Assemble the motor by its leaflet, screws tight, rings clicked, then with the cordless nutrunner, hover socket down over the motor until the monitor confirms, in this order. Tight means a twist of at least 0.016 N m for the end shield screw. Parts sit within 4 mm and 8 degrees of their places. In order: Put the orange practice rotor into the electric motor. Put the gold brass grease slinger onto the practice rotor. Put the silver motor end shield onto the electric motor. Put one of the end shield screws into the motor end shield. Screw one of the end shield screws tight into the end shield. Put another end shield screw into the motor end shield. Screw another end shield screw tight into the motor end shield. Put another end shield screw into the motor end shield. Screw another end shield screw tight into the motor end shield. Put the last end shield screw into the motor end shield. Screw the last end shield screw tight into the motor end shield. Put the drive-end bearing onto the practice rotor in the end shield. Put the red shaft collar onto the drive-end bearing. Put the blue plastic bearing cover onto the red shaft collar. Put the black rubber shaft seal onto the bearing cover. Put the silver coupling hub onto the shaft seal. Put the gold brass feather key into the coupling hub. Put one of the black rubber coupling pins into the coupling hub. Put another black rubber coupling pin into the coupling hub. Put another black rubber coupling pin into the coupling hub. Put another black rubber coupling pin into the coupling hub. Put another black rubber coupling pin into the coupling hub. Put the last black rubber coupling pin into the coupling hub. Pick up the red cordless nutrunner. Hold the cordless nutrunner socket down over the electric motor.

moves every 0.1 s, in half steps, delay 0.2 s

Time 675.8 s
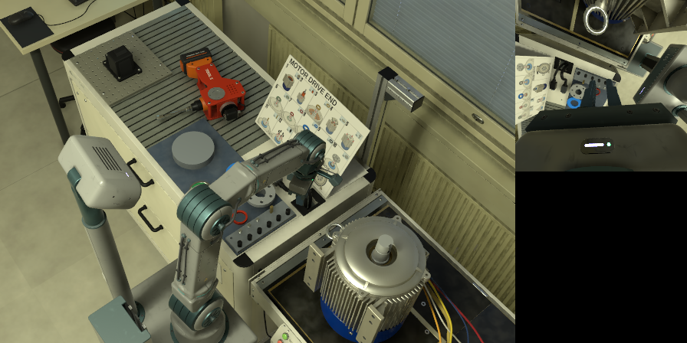C553 R538865497500600500460500408019e479786437

R470548520500460500500
R468552521500460500500
R466556521500460500500
R466558521500460500500
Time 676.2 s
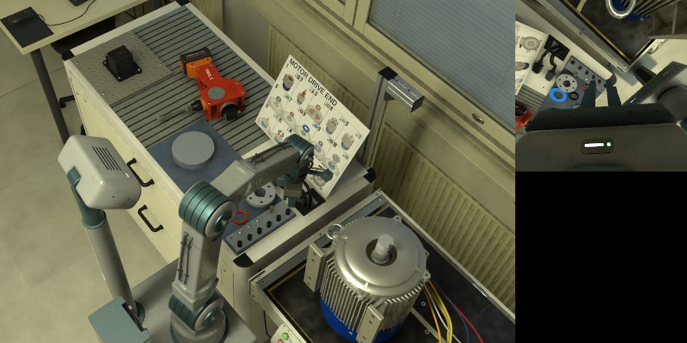C553 R532875502500600500489500401019e480787439

R466556519501458502500
R464558520501458502500
R461562518502460499500
R461562518502460499500
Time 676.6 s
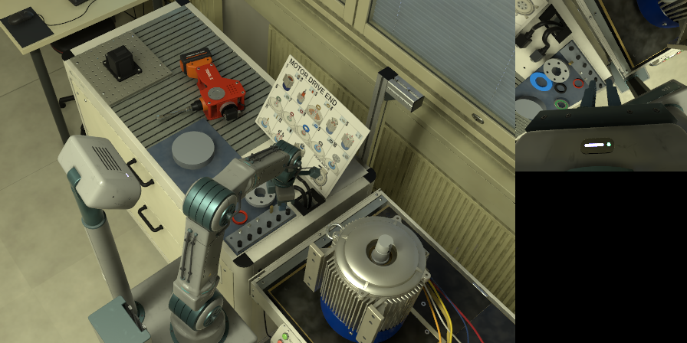C553 R525887506500600500519500402019e482787443

R461562516500460500500
R461564516500460500500
R458566515500458500500
R458564515500458500500
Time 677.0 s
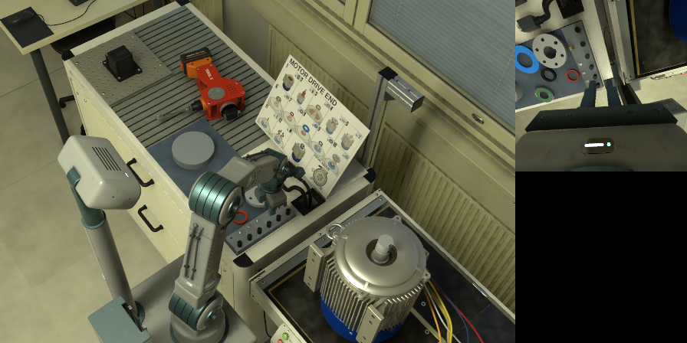C553 R518900510500600500546500411019e485789448

R458562513500460500500
R456564514501460502500
R459560511501462502500
R473538507502476499500
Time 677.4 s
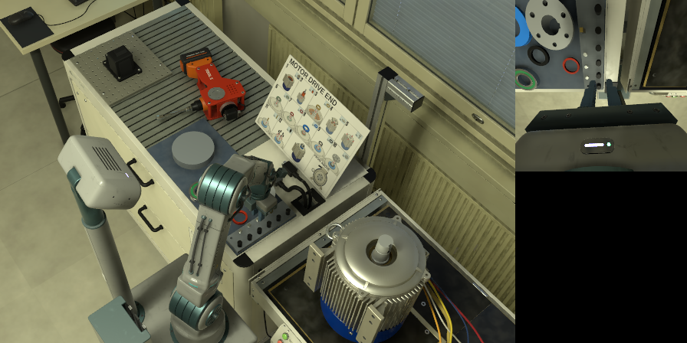C553 R509914513500600500571499429019e488792456

hold
hold
hold
hold
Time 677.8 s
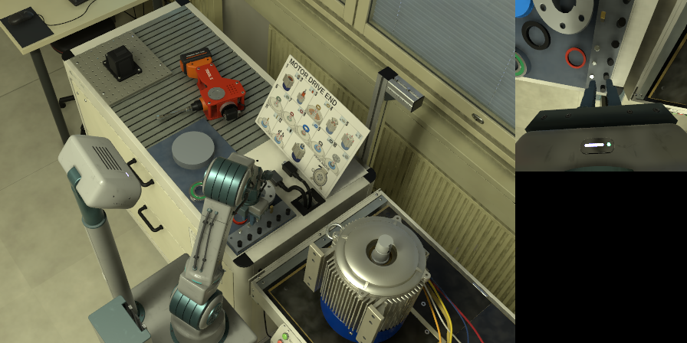C553 R503922515500600500582500443019e490795462

hold
R482526503500484500500
R465550507500468500500
R463552508498468501500
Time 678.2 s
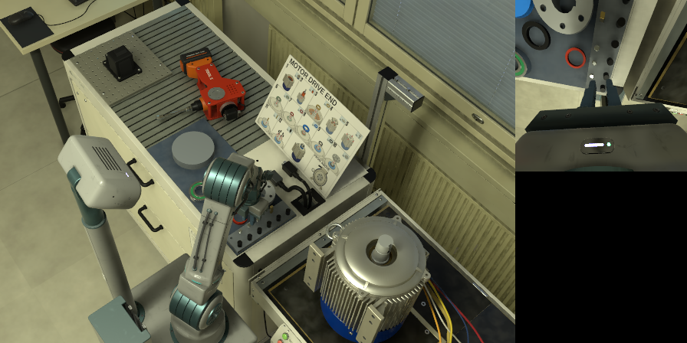C553 R503922515500600500582500443019e490794462

R476532504500478500500
R488516501500488500500
R494508500
R499504502500498500500
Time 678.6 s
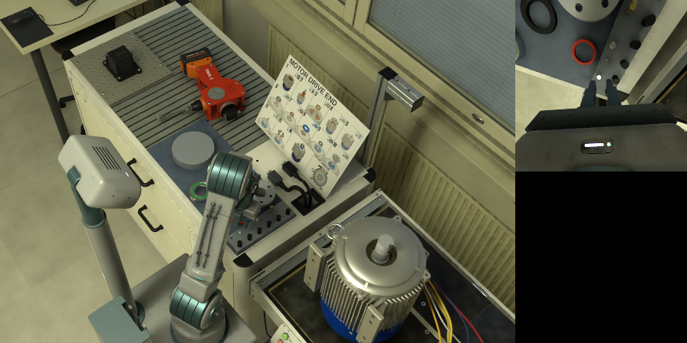C553 R497931516500600500592500460019e491798469

hold
hold
hold
hold
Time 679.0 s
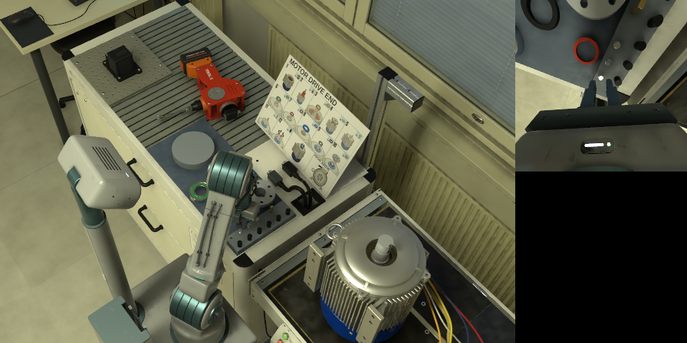C553 R497932516500600500593500462019e492799470

R500512500501502502500
R500526500
R500534500500502500500
R500534500500502500500
R499526498
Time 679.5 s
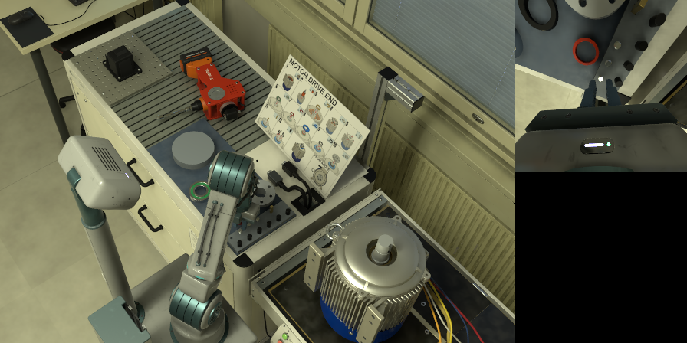C553 R497934516499600500592500461019e493800472

R500516500
R500508500
hold
hold
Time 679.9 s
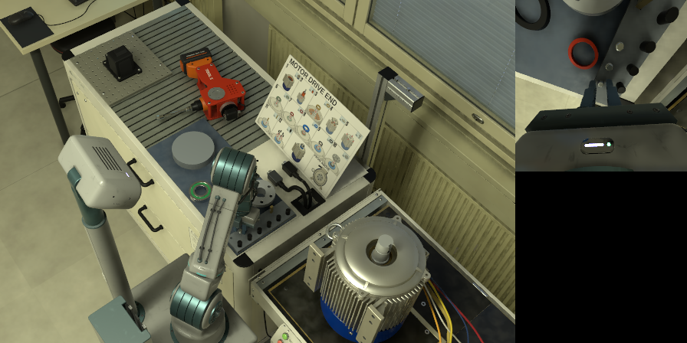C553 R497940516499600500592501460019e494803477

R500500500502500499482
hold
hold
hold
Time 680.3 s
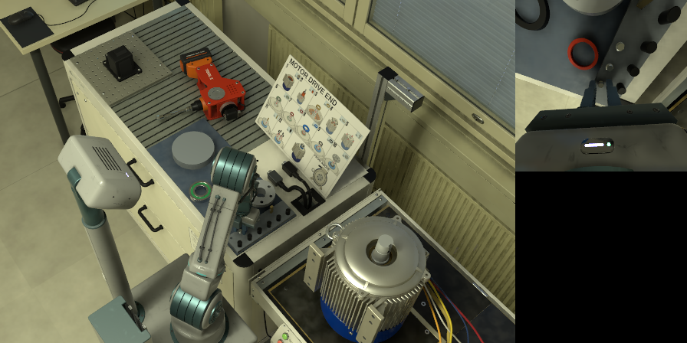C553 R497940516500600500592501460016e494803477

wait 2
R502484499
R502468499
R510450497
R522438498
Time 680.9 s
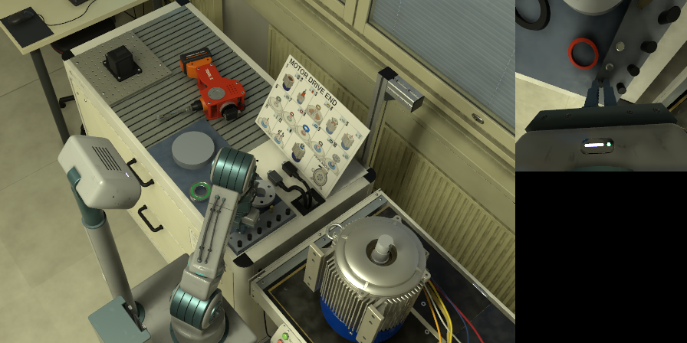C553 R497939516500600501592501461009e493803476

R545428497
R561422494
R572418491
R576416488
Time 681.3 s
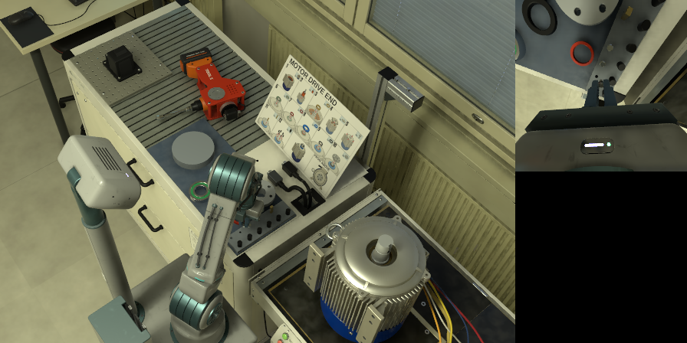C553 R501927516500600501592501461009e493797466

R576414488
R575414486
R575416485
R576416482
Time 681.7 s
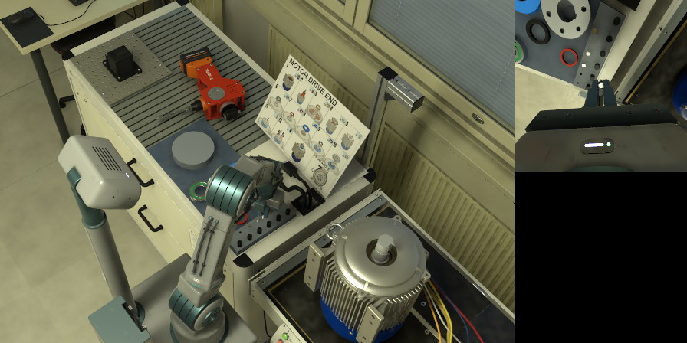C553 R516910514499600501592501461009e492792453

R574414481
R573414479
R571414477
R570414475
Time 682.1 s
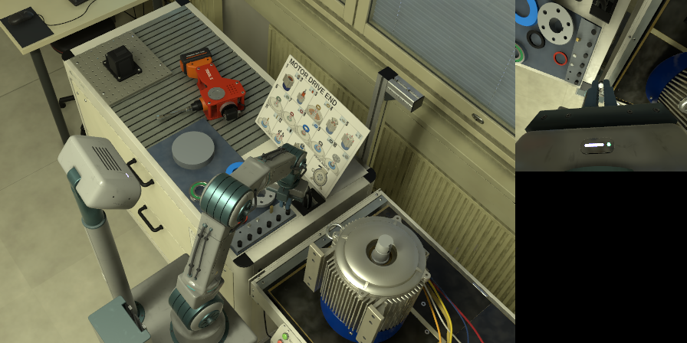C553 R532892510499600501592501461009e490790446

R570414473498500499500
R569414472
R569414470
R570416467
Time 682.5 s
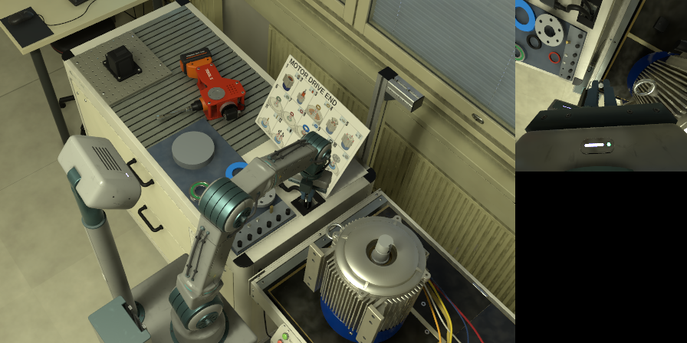C553 R546873505499600501592501461009e490789443

R576432459
R583452453
R591474443
R593488436
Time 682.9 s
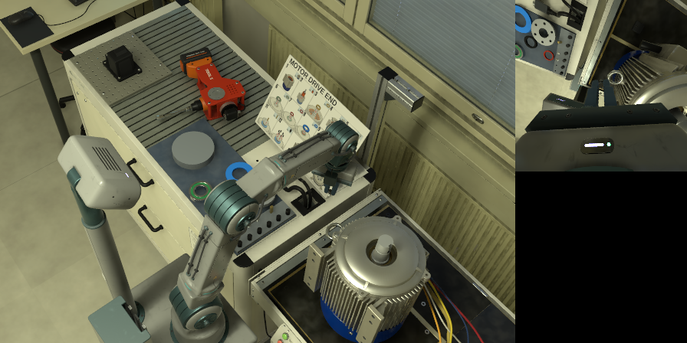C553 R560856498500600500592500461009e494790442

R591494430500502500500
R588494427
R585496422
R582496418
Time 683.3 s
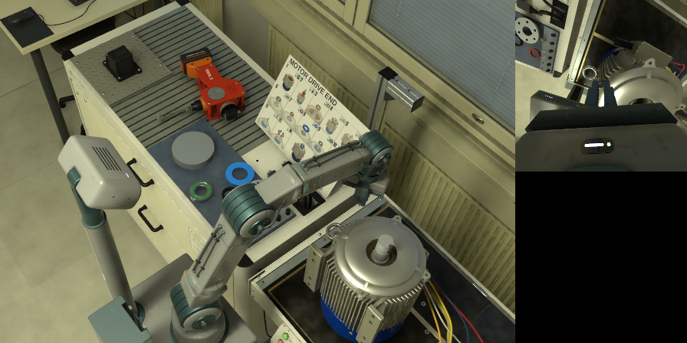C553 R579852486499600500592501461009e504793442

R577496416
R574496412
R569496409
R566496406
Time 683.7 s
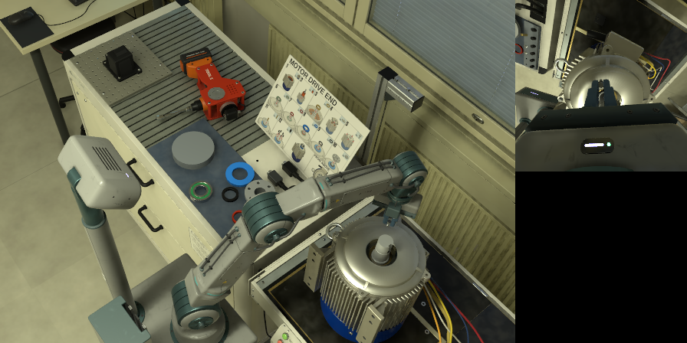C553 R596851469499600501592501460009e515798439

R564496405
R559498408
R541504429
R525510454
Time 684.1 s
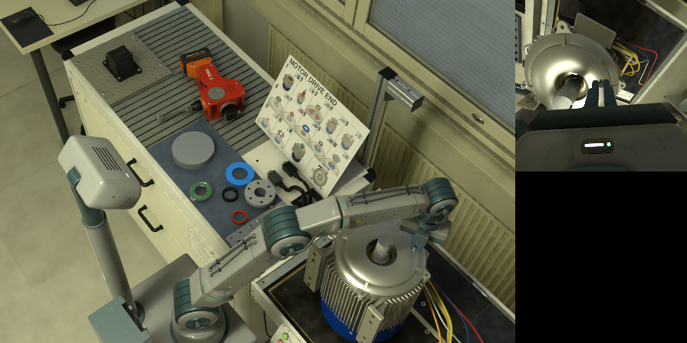C553 R611850450499600501592501460009e526804434

R509510479
R504510493
R500508500
hold
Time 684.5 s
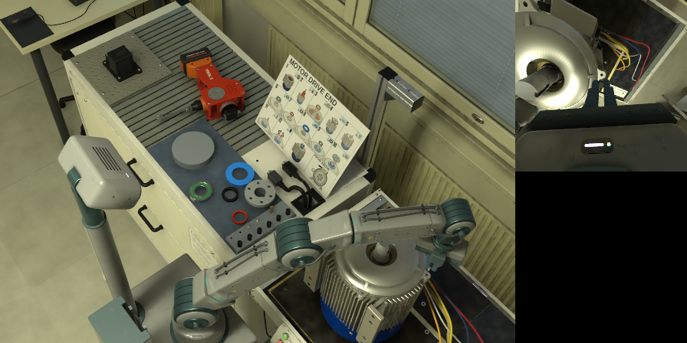C553 R617852439500600501592501460009e531808430

hold
R500500500
hold
hold
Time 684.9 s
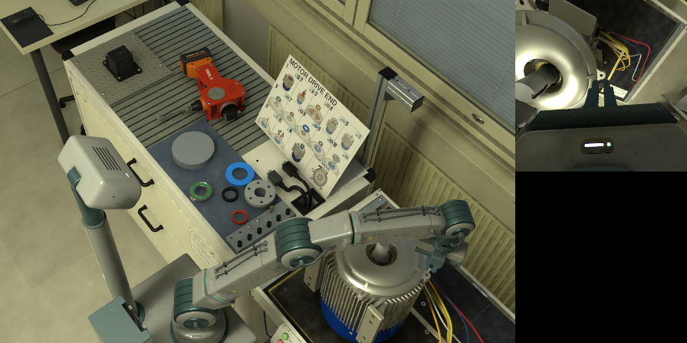C553 R617853439500600501592500460009e531808430

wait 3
R501510502
R501520502
R501526502
R500524500
R500518500
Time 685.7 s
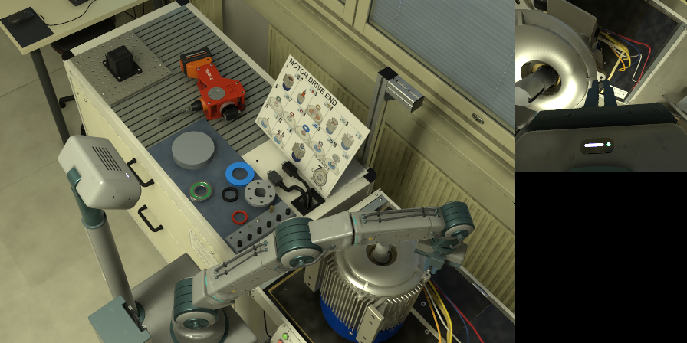C553 R617856439500600501592501460009e531808431

R500512500
R500508500
hold
hold
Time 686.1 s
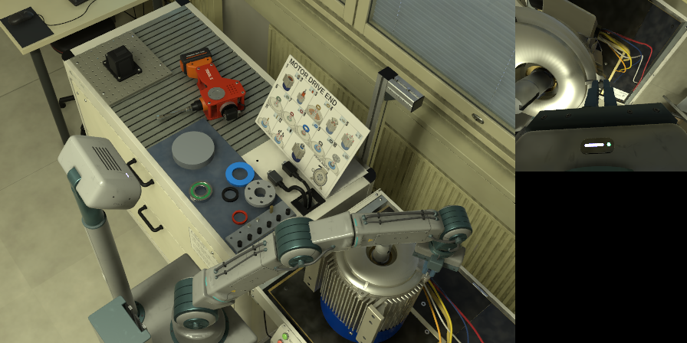C553 R617859439500600501592500460009e531808430

R500500500
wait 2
R500504500
R500508500500506500500
R500508500500544500500
R500504500498588501500
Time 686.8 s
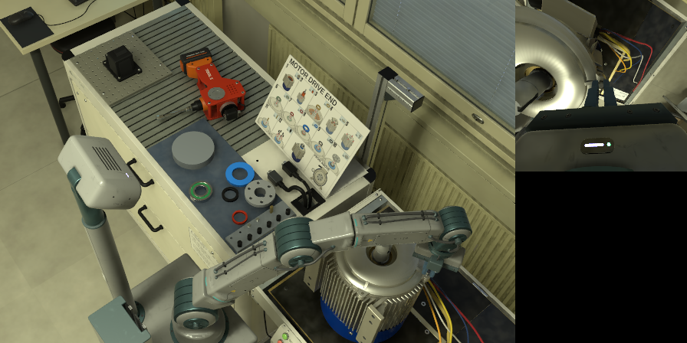C553 R617860439500600500592500460009e531808430

R501504502498610501500
R501504502500614500500
R501504502500616500500
R501504502500616500500
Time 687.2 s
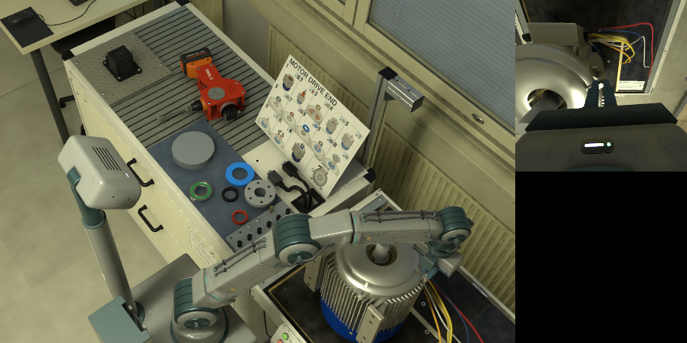C553 R617860439500600500561500421009e530807433

R501504502500616500500
R501504502500616500500
R501504502500616500500
R501504502499616498500
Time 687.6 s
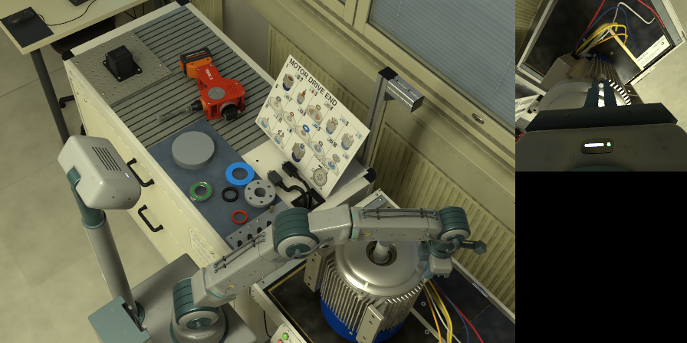C553 R617860439500600500484500401009e530808436

R501504502499616498500
R501504502500616500500
R501504502500616500500
R501504502499616498500
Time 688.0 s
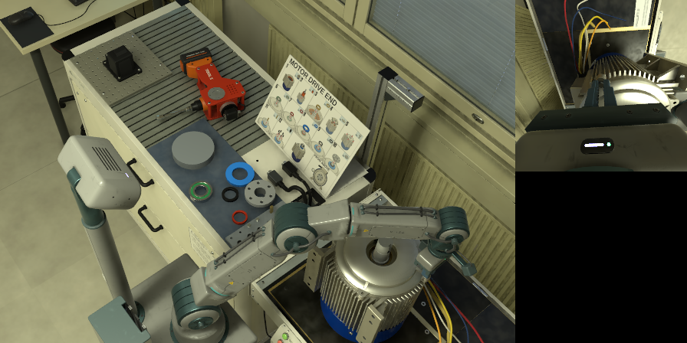C553 R617860439500600500417500445009e530808440

R501504502499616498500
R501504502499616498500
R501504502500616500500
R501504502499608498500
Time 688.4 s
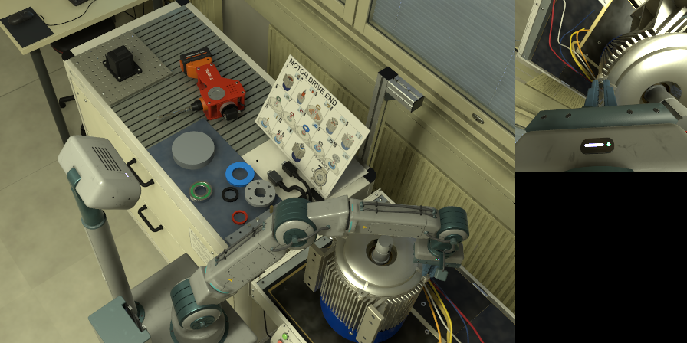C553 R617860439500600500403500524009e530809444

R501504502499570498500
hold
hold
hold
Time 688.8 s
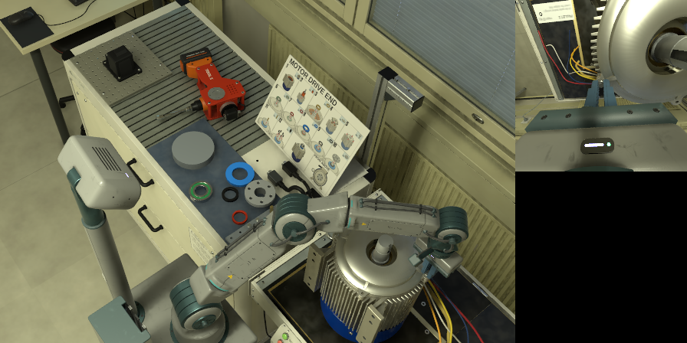C553 R617861439501600500441500581009e530810447

R500500500
hold
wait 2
R501502502500454500510
R501502502501408502507
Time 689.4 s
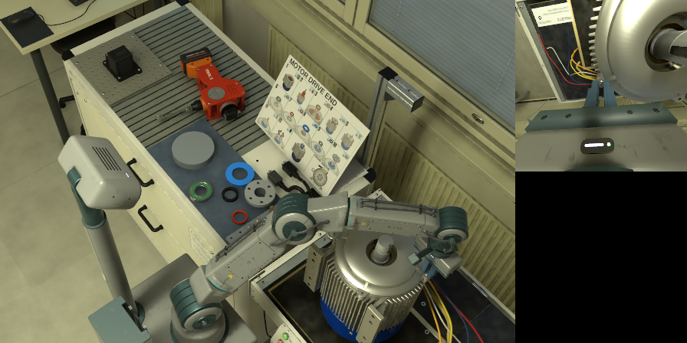C553 R617861439500600500442500582009e530810447

R500502500499386502500
R499500498500384500500
R500500500500384500500
R500500500500384500500
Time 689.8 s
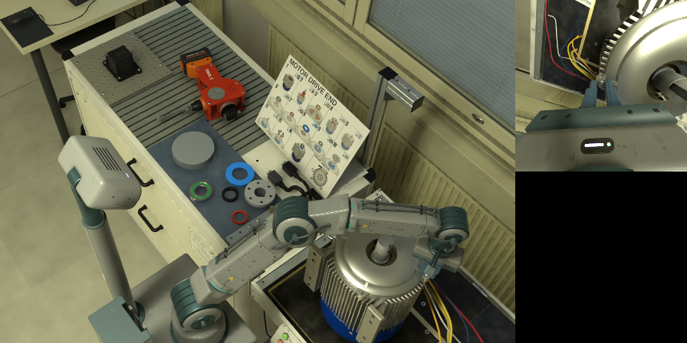C553 R617861439500600500405500533016e530810445

R500500500501384502500
R500500500501384502500
R500500500501384502500
R500500500500384500500
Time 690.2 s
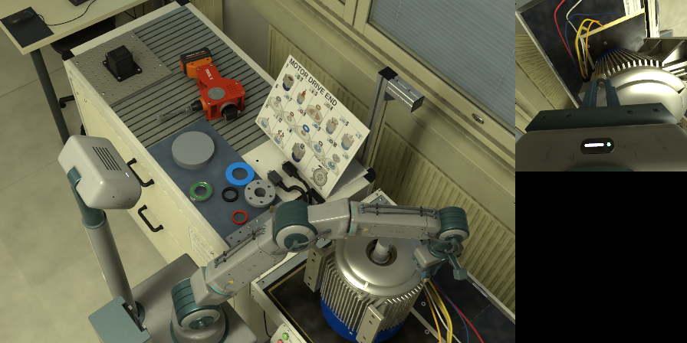C553 R617861439500600500412500452016e530808441

R500500500500384500500
R500500500500382500500
R500500500501382502500
R500500500501384502500
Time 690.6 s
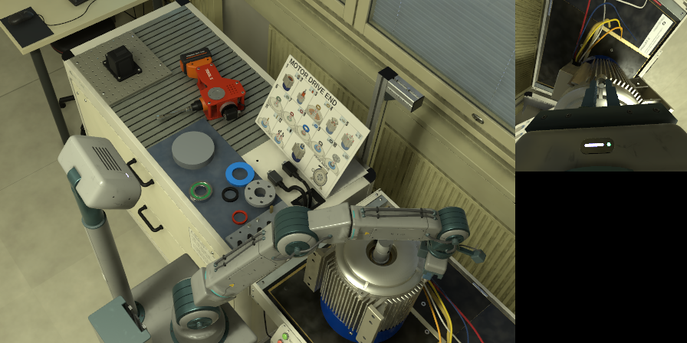C553 R617861439500600500477500403016e530808437

R500500500500384500500
R500500500500384500500
R499500498500384500500
R500500500500384500500
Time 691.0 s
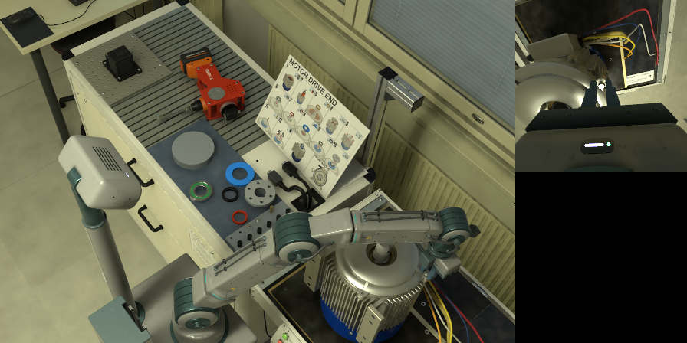C553 R617861439500600500557500418016e530808433

R500500500500384500500
R500498500500384500500
R500500500500384500500
R500500500500384500500
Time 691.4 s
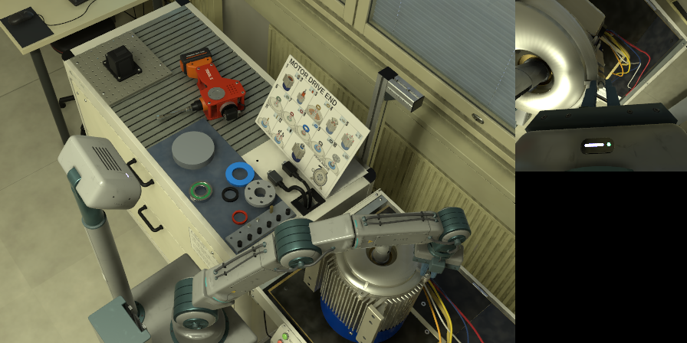C553 R617861439500600500599500487016e530807430

R500500500500382500500
R500500500500398500484
R500500500500476500500
R501500502500562500500
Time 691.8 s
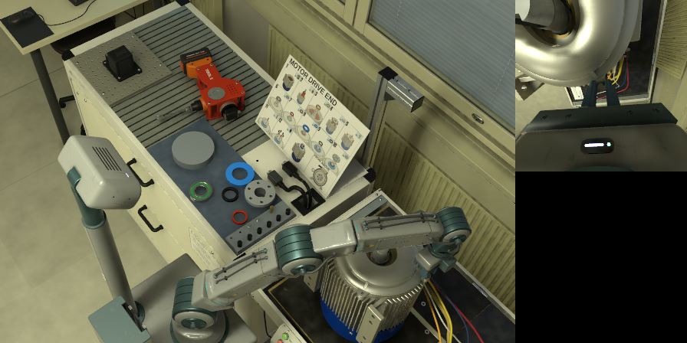C553 R617861439500600500576500565016e531808426

R501500502500608500500
R501500502500616500500
R501500502500616500500
R500500500500616500500
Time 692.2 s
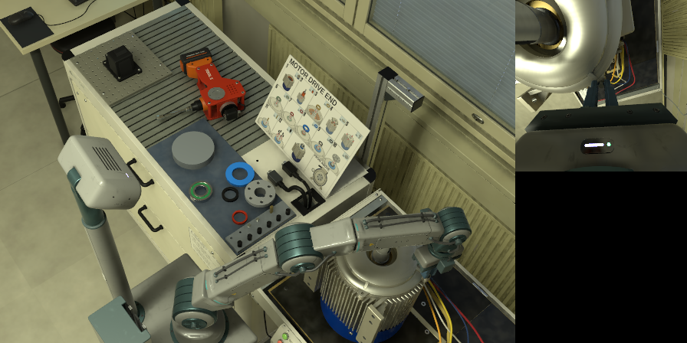C553 R617861439500600500596500529012e531808427

R500500500499618498500
R501500502499618498500
R501500502500616500500
R501500502500616500500
